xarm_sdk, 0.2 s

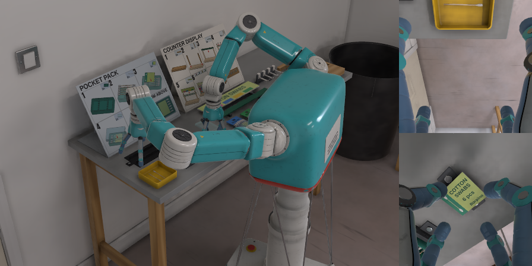R 353 5 851, 0 -1 -100, -97 25 0, 54, tips 0 -34 123, 34 0 123, 0 34 123, -34 0 123. L 446 377 960, 1 -1 -100, -87 -50 0, 126, tips 0 72 123, 72 0 123, 0 -73 123, -73 0 123. Base. Camera -425 1617 2000, 39 -75 -54, -89 -46 0
right.set_servo_cartesian([353.0, 4.9, 850.8, 179.9, -0.9, -104.5])
right.set_gripper_position(362)
right.move_thumb(0.0, -33.6, 122.8)
right.move_index(33.5, 0.0, 123.2)
right.move_middle(0.0, 33.5, 123.2)
right.move_ring(-33.5, 0.0, 123.2)
left.set_servo_cartesian([445.5, 376.5, 960.2, -179.9, -0.7, -60.1])
left.set_gripper_position(850)
left.move_thumb(0.0, 72.3, 123.0)
left.move_index(72.5, 0.0, 122.8)
left.move_middle(0.0, -73.0, 122.9)
left.move_ring(-73.1, 0.0, 123.1)
base.move(0.0, 0.0, 0.0)

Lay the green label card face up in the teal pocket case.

right.set_servo_cartesian([354.2, 6.3, 842.5, 179.9, -0.9, -104.5])
right.set_gripper_position(365)
right.move_thumb(0.0, -33.7, 122.9)
right.move_index(33.2, 0.0, 123.3)
right.move_middle(0.0, 33.2, 123.3)
right.move_ring(-33.3, 0.0, 123.3)
left.move_index(72.4, 0.0, 122.9)
left.move_middle(0.0, -72.9, 123.0)
left.move_ring(-73.2, 0.0, 123.0)
